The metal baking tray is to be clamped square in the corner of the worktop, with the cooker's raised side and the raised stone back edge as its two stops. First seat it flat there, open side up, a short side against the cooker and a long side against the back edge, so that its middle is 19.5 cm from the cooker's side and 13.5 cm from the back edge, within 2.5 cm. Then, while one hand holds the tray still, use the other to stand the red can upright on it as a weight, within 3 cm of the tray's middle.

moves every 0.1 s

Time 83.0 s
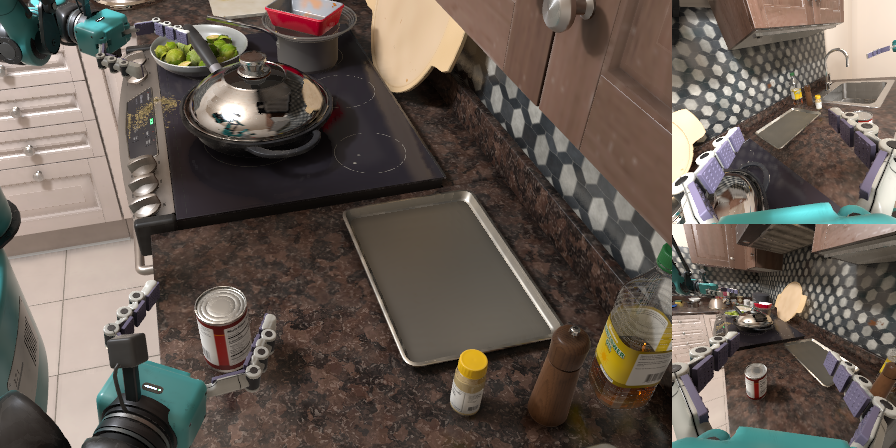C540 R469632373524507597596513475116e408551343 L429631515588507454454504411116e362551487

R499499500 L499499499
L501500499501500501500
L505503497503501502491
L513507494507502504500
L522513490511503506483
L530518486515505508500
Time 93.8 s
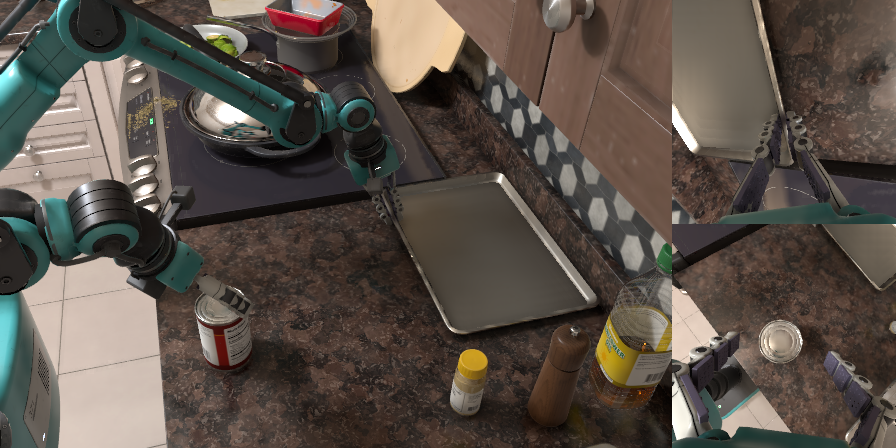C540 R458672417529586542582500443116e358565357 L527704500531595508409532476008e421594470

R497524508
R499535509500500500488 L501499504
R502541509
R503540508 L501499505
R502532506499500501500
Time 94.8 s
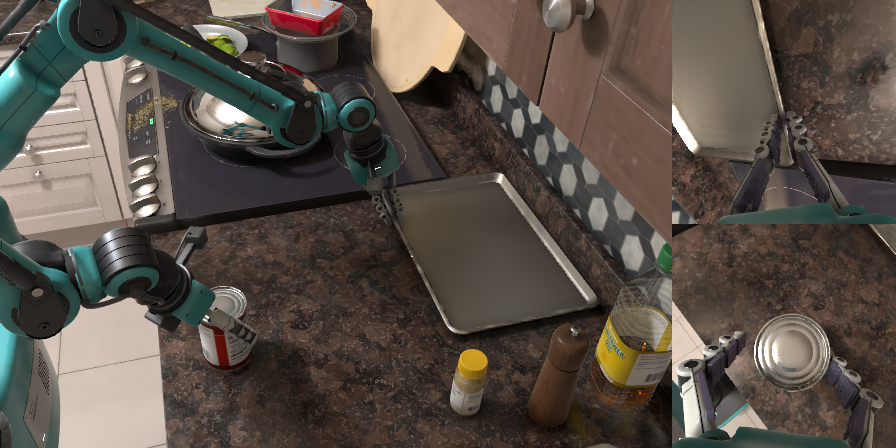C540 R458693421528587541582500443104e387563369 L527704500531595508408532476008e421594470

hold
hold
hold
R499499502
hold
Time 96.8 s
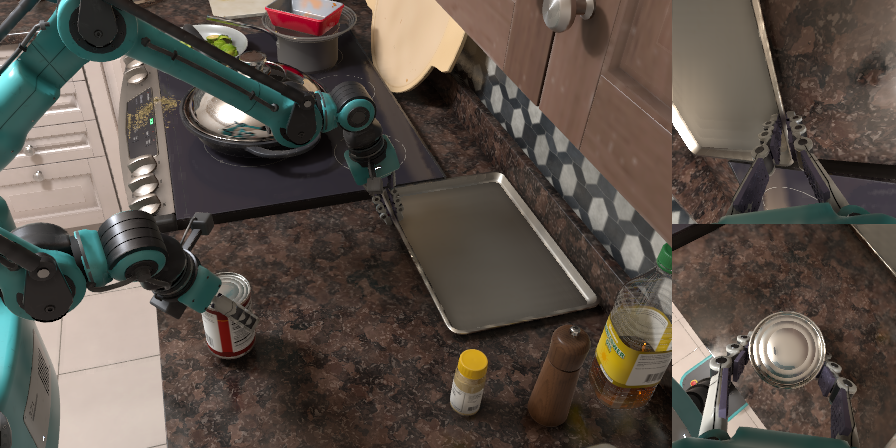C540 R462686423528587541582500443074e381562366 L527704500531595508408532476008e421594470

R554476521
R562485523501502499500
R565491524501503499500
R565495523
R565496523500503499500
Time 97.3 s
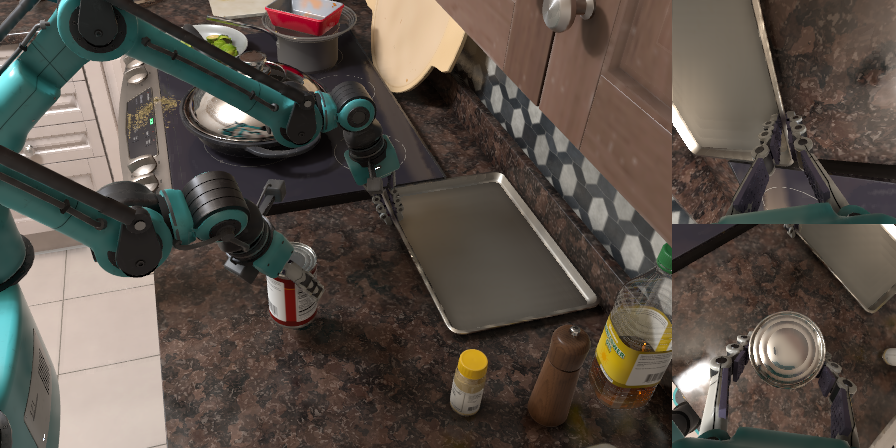C540 R487680432529587540580501440074e395564373 L527704500531595508408532476008e420594470

R565497523
R565497524500503499500
R565498524
R565498525500503499500
R564498527500503499500
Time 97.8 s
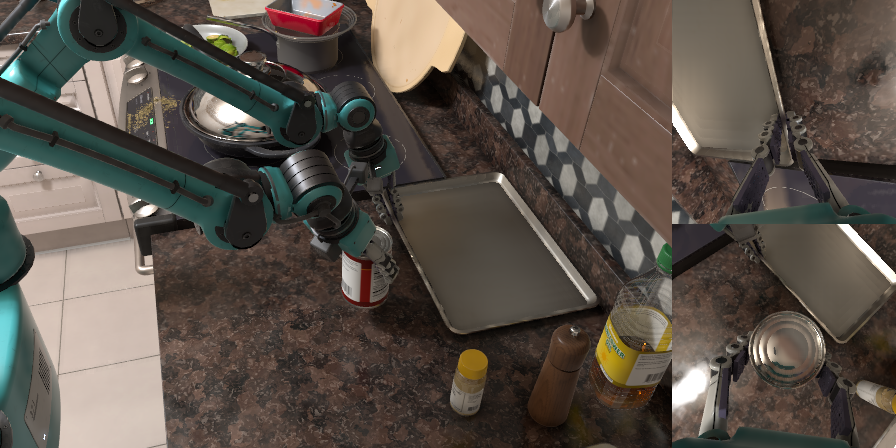C540 R515680442530587539578500438074e415572381 L527704500531595508408532476008e420594470

R564497529500503499500
R562497532
R560497534500502499500
R558498538501503499500
R555499543501503499500
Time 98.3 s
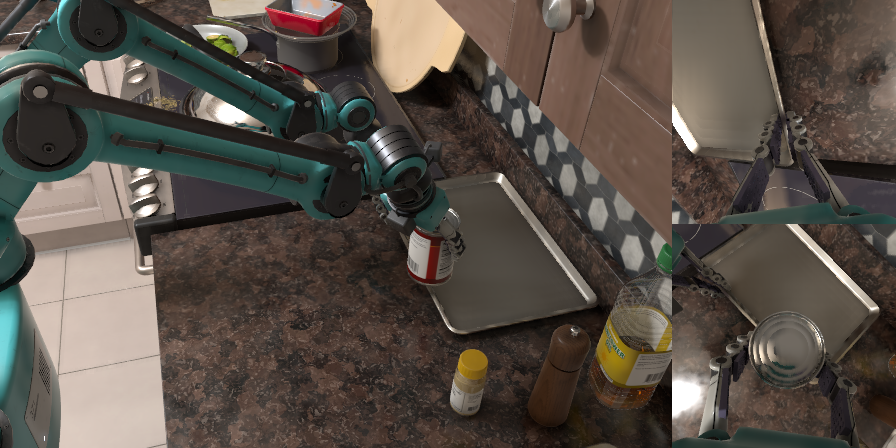C540 R542680455532587538576500435074e433586390 L527704500531595508408532476008e420594470

R550503548
R545507551500502499500
R539510552
R533511550
R523509541
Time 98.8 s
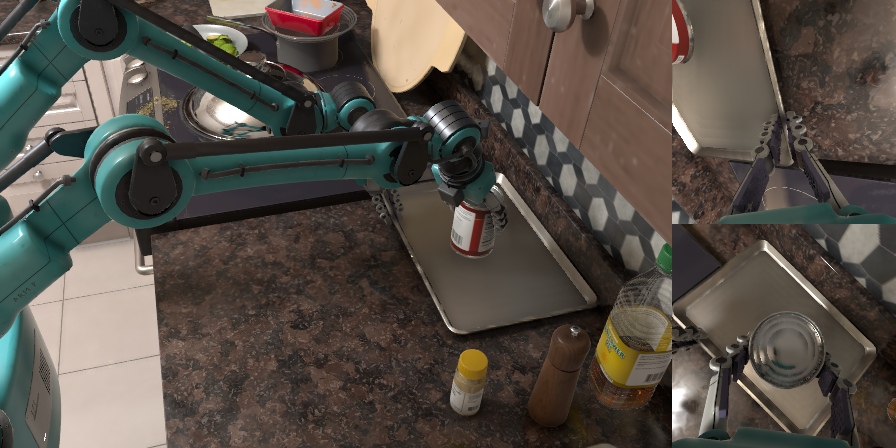C540 R562684475532587536574500433074e448612402 L527704500531595508408532476008e420594470

R515506529
R507502516
R502500507501500499500
hold
hold
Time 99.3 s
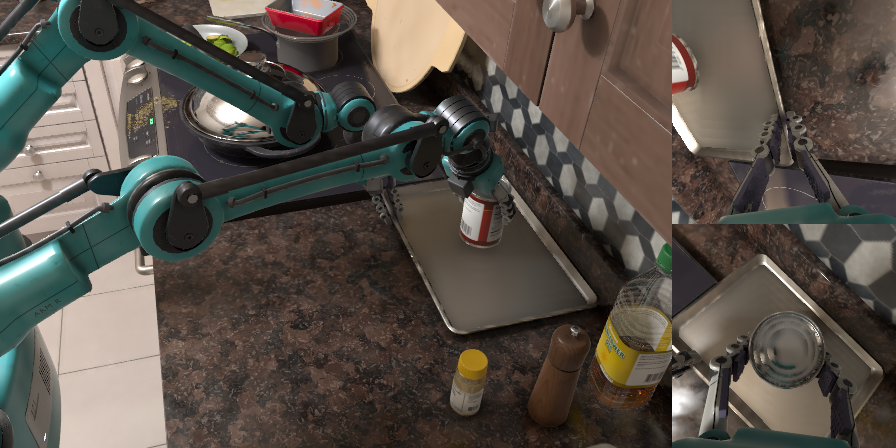C540 R566686483533587537574500433074e451626407 L527704500531595508408532476008e420594470

hold
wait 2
R498497499
R497497498
hold
R498497499
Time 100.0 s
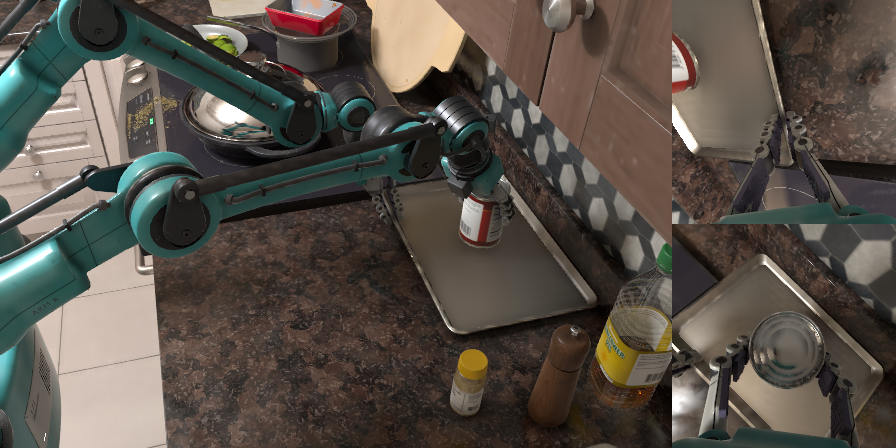C540 R566686482533587537574500433074e451624406 L527704500531595508408532476008e420594470

hold
hold
R499500500
R499502500
R499506500
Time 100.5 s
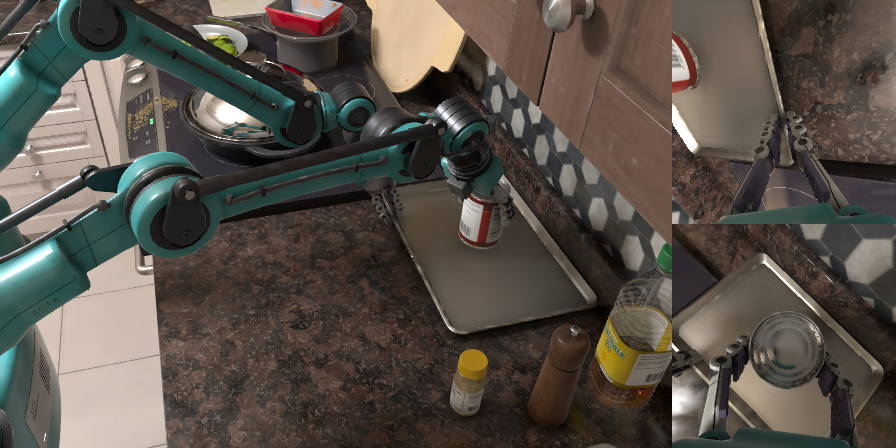C540 R566687482533587537574500433074e451625406 L527704500531595508408532476008e420594470

R498509500
R498509500
R498507500
hold
hold
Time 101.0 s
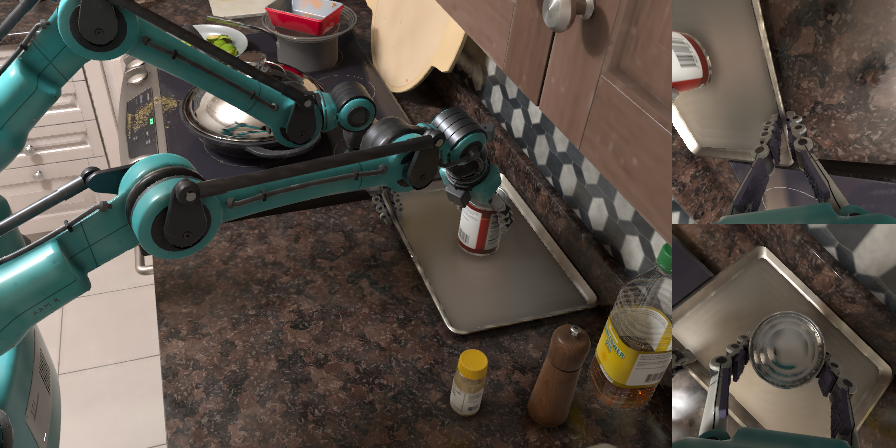C540 R566691482533587537574500433074e451625406 L527704500531595508408532476008e420594470

hold
hold
R499499500500500500530
hold
hold
hold
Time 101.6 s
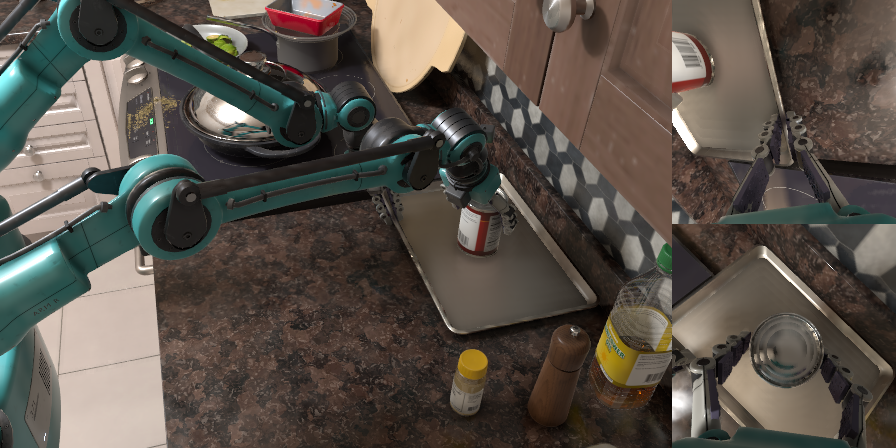C540 R566691482533587537574500433103e451625406 L527704500531595508408532476008e420594470

hold
R500499500
R499496499500500500512 L501499505501499499516
R497491497
R492482493
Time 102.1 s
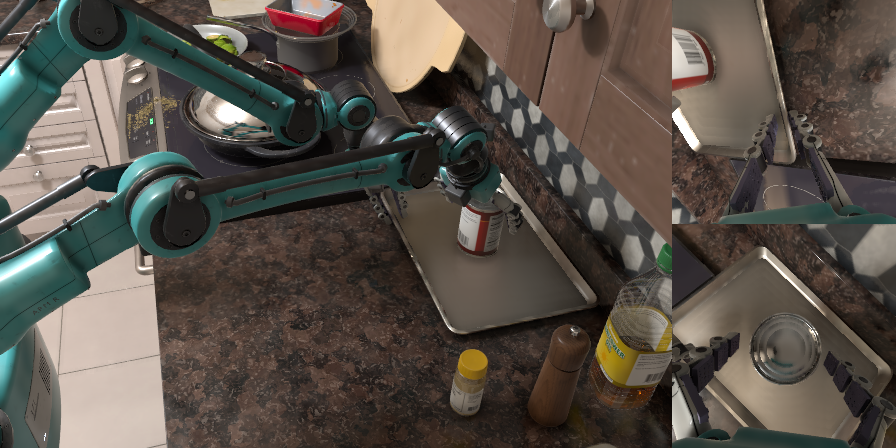C540 R566690482533587537574500433116e451624406 L528704501532595508409533475024e420594470

R488471488
R482460481
R476453475 L499500500
R472454472 L498497500
R470461470500500500500 L497493499
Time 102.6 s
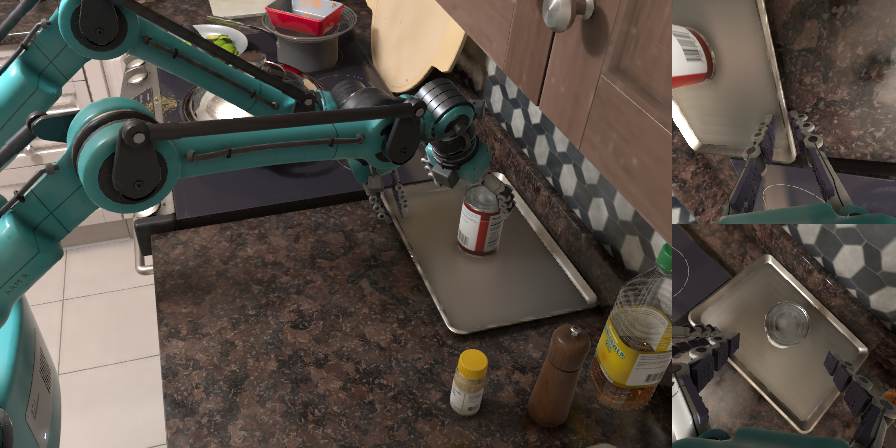C540 R557673473534587537574500433116e443603400 L528704501532594509409533475024e420594470

R473470474 L493484498500500500540
R478479479 L489473496500500500540
R486486486 L481463496500500500540
L473457496500500500540
R497497497 L468457496500500500540
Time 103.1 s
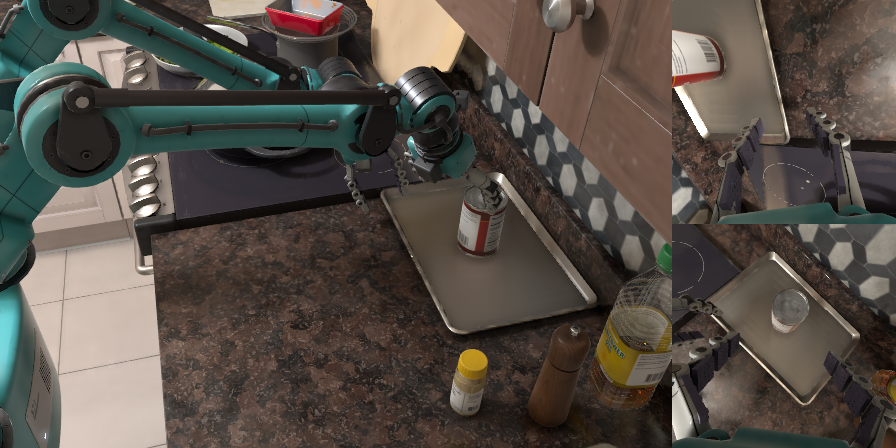C540 R550667467534587537574500433116e435590395 L521692500532595509409533475065e413586468

L467461496500500500540
L472468497500500500540
L480477498500500500525
L488486499
L494493499
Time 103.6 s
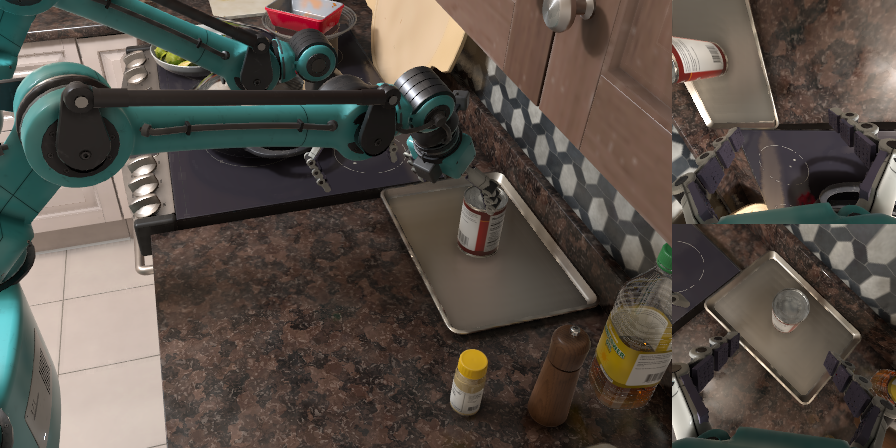C540 R550667467533587537574500433116e435590395 L512681499532594508409533475116e401576465

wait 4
L499498499
R499497498 L499498498
hold
hold
hold
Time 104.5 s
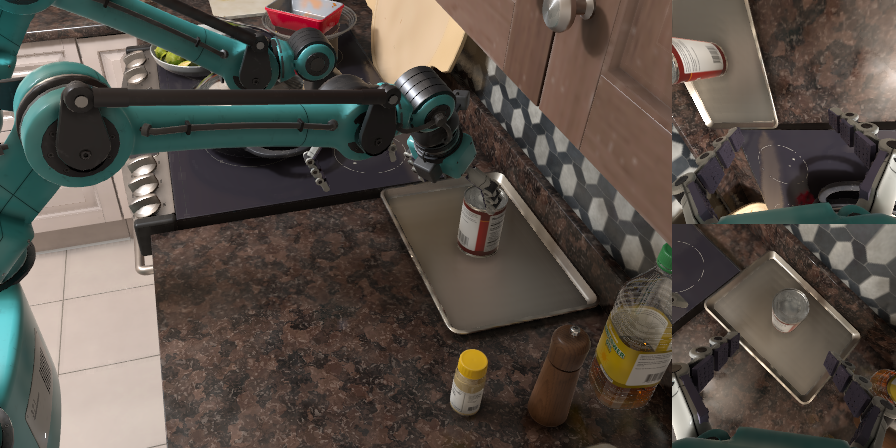C540 R550666466533587537574500433116e435590394 L511681499532595509409533475116e401576465

R500498499 L500498499
hold
hold
hold
hold
hold
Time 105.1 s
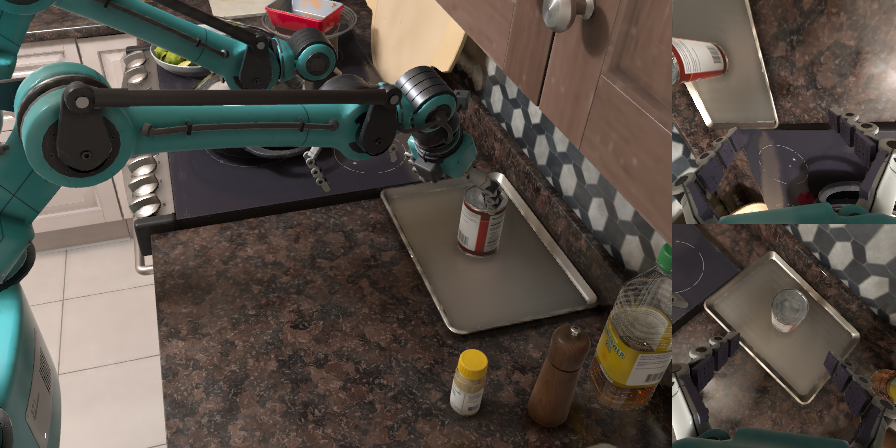C540 R550666466533587537574500433116e435590394 L512681499532595508409533475116e401576465

hold
hold
hold
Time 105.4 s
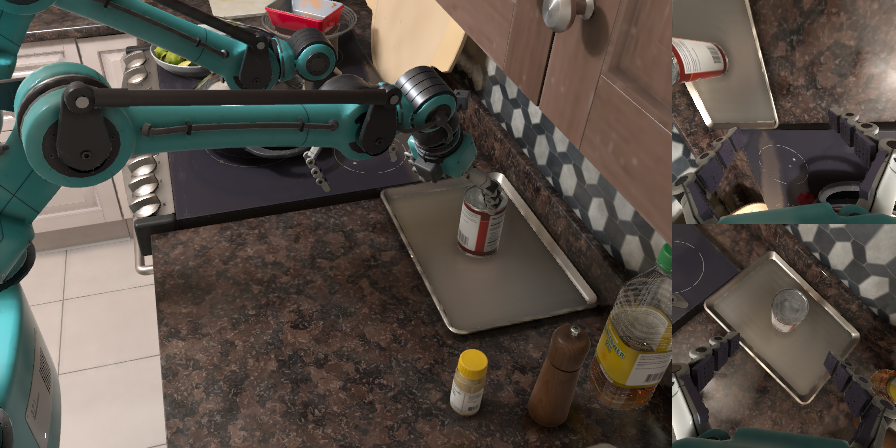C540 R550666466533587537574500433116e435590394 L512681499532595508409533475116e401576465

hold
hold
hold
hold
L499498499
done
